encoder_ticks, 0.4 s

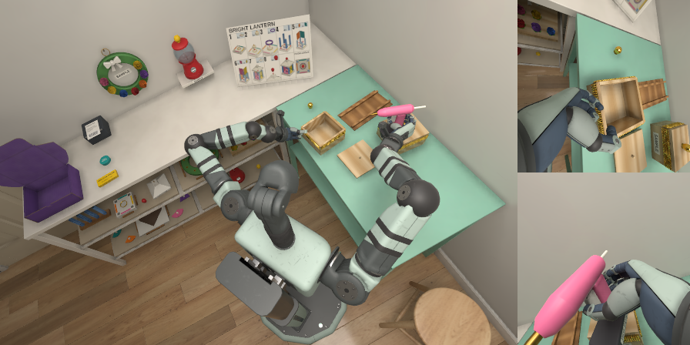R joints 135 10 38 99 35 38 73, 671 -70 244, 74 60 -32, 63 -78 1, 45, tips 12 8 104, 17 66 106, 3 66 105, -11 66 103. L joints 119 76 61 124 40 13 62, 525 238 127, 61 -76 -22, -33 -50 81, 20, tips 13 -16 91, 14 -62 91, 6 -36 62, -8 -34 55. Torso joints 656. Base. Camera -71 -214 1173, 27 42 -86, 59 -78 -20
3582,2159,2481,3180,2448,2484,2874,45,12,8,104,17,66,106,3,66,105,-11,66,103,3403,2909,2744,3462,2506,2198,2755,20,13,-16,91,14,-62,91,6,-36,62,-8,-34,55,656,0,0,2048

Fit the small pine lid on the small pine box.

3583,2160,2482,3181,2449,2484,2875,29,13,19,104,17,60,104,4,61,104,-11,64,102,3472,2811,2744,3337,2545,2031,2320,20,13,-16,91,13,-63,91,6,-36,62,-8,-33,55,657,0,0,2048
